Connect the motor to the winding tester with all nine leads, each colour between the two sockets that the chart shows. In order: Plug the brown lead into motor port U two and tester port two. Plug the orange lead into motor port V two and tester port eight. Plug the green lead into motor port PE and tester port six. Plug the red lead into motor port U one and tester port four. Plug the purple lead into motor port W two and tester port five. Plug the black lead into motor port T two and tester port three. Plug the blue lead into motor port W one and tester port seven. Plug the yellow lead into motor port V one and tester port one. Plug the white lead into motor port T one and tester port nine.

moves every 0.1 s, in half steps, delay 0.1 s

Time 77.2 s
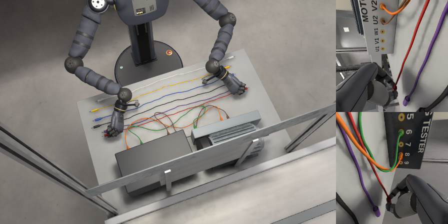C568 R412912387430564467535490407002t513534625i516558626m506544567r490541560l478541554e368876467 L587912449575564517469510595002t513465624i516441625m507456568r490459560l479460555e570885540

R503494499500498500500 L501494498501502498500e465544504
R509476492502492501500 L503482490501508498500e485518502
R516460488501484503500 L503472484503518499500
R521456488501474504500 L505468485503526497500
R523458486503468505500 L504474489505534497500
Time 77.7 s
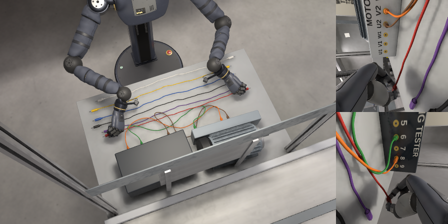C568 R415907385433563462543491410002t513534625i516558626m506544567r490541560l478541554e368873467 L588908446577563511478509597002t513465624i516441625m507456568r490459560l479460555e564893540

R528462486505464506500 L504476489505536497500
R533468487503464503500t501507498i501493497 L504478489504536499500t500495499i501505499
R538474487503464503500t501508498i501492497 L504480487506536500500m500500499
R542480488503464505500m500500499r500501499l500500499e495478494 L505480485507538498500
R542484492503464505500 L505480483507538498500t500494498i501506498r500500499l500500499
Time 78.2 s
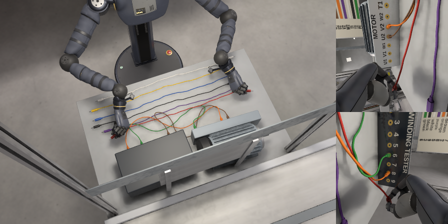C568 R424898380445562444569496428002t513534625i516557625m506544568r490541560l478541554e364868466 L589902442578562489511504599002t513465624i516441625m507456567r490459560l479460555e572887546

R543488497505464506500t501509498i501491498m500500498r500501498 L505482483506536500500t501493498i501507498m500500499
R545488497505466506500t502510497i502491497m500500498l500500499 L506484481504536499500t501492497i501508497m500500498r500499498l500499498
R546490500503466503500t502511497i502489497m500500497r499501498l500501498 L505486478504536499500t501491497i501509497m500500497r500499498
R547494504503464503500t502512496i502489496r499501498 L507488479507536498500t501490497r500499498l500499498
R546496506503464505500 L505488478507536498500m500499498r500499498
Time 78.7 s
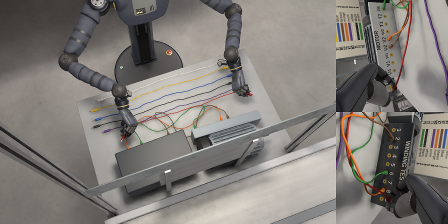C568 R436895379463561431589502454001t513535625i517557626m507544564r490543557l478541552e365864465 L590898435572562467543498590001t512465624i516442625m507456565r490458558l478459553e577880550

R546498508503464505500m500501499 L505488478504538499500
R547502511505464504500t503511497r500500499 L505490478504538499500
R546504513505464504500 L505490477505536497500
R546504514505464506500 L500494475507536498500
R546508514505464506500 L495500475506536500500
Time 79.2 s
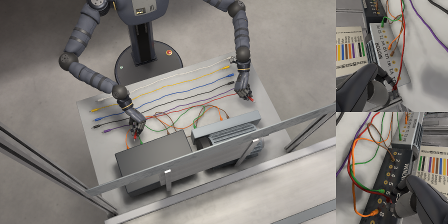C568 R450895382484563424599508485002t513535624i517557626m507545563r490543556l478542551e366861463 L591895429559562449570492571001t512464624i516442625m507455563r490457556l478458551e580872548

R544508514503464505500 L494508479506536500500
R543512511503466505500 L493514483505538497500t501493498i501507498m500500499
R541518509505466506500 L495518488505538497500t502497499i501504499m500501500
R540522506505464506500 L497524489507536498500m500501502r500501502l501501501
R539526504503466503500e531500489 L500526487505534497500m500501503l501501502
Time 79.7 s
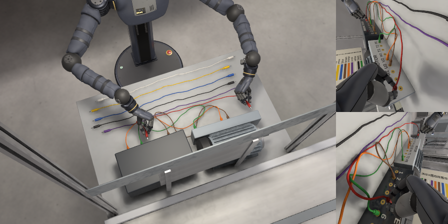C568 R462899385505565424598513518002t513534625i517556626m507545563r490543556l478542551e371858460 L589898424540565436589488543002t512465624i516442625m507455563r490457556l478458551e578870540

R535528501501476503500 L500530487503526499500m499501503r500501503
R527526500502486501500t504511497i501491497 L499528489503514499500t500496499i500504499l501500502
R515516500t504508498i500494498 L499518496
Rt503506499i500496499m500499502r500500501l501499501
R499498502m500499503r500499502l501499502 L499500502500500500500
